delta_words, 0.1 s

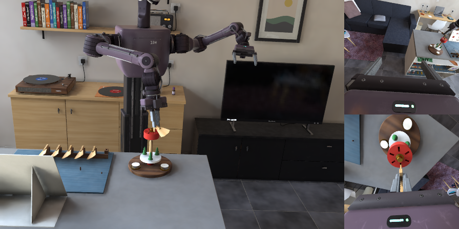R -38 620 1477, 15 96 -25, 86 0 51, 7. L 447 435 2033, -1 53 -85, -100 -5 -2, 110. Base. Camera 855, 2 36 93, 100 -5 0

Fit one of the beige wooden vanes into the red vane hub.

R down 4 near 1 close 7 L right 0 tipaway 0 B500500500
